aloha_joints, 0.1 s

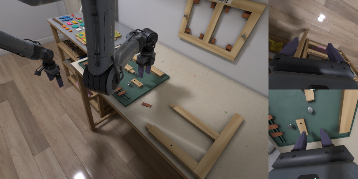R joints -17 8 -13 113 37 -95 80, 316 -243 869, 0 -1 -100, 98 -20 0, 45. L joints -47 -9 12 97 -4 -49 -12, 60 269 694, 0 0 -100, 0 100 0, 94. Torso joints 571. Base. Camera -285 -567 1395, 61 38 -69, 58 -81 6
[-0.816, -0.162, 0.210, 1.691, -0.067, -0.863, -0.210, 1.00, -0.303, 0.136, -0.228, 1.966, 0.639, -1.656, 1.392, 0.48, 0.571, 0.000, 0.000, 0.000]

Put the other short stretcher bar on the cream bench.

[-0.816, -0.162, 0.211, 1.691, -0.068, -0.863, -0.210, 1.00, -0.218, 0.168, -0.401, 1.919, 0.660, -1.672, 1.541, 0.48, 0.571, 0.000, 0.000, 0.000]
